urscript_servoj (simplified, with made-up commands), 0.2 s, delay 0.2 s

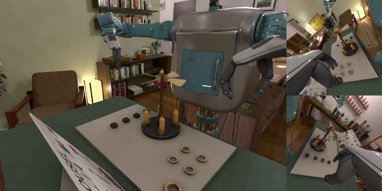R joints 103 80 -85 121 111 -64 -26, 404 -270 234, 0 0 -100, 42 91 0, 32, tips 15 14 125, 15 79 125, 6 43 74. L joints 112 80 -95 121 113 -63 -27, 404 270 234, 0 0 -100, -42 91 0, 36, tips 15 -21 124, 24 -72 125, 7 -72 125. Torso joints 300. Base. Camera 842 392 382, -63 -69 -36, -74 68 -2
right: servoj([1.7925, 1.3946, -1.4902, 2.1123, 1.9415, -1.1129, -0.4534])
right: rq_move(169)
right: set_thumb([0.015, 0.014, 0.125])
right: set_index([0.015, 0.079, 0.125])
right: set_middle([0.006, 0.043, 0.074])
left: servoj([1.9514, 1.3932, -1.6626, 2.1093, 1.9641, -1.0919, -0.4688])
left: rq_move(159)
left: set_thumb([0.015, -0.021, 0.124])
left: set_index([0.024, -0.072, 0.125])
left: set_middle([0.007, -0.072, 0.125])
set_torso([0.300])
set_base([0.000, 0.000, 0.0000])

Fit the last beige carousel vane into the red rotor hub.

halt
